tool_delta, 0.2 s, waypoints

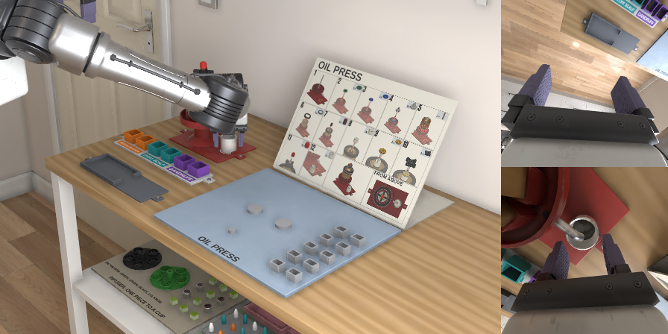R -54 787 1793, -1 94 34, 100 0 5, 53. L -421 449 1751, 0 100 0, 83 0 -56, 94. Base. Camera 837, 0 44 90, 100 -1 0

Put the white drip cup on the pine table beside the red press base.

R482498463500496500540 L500500500 B500500500
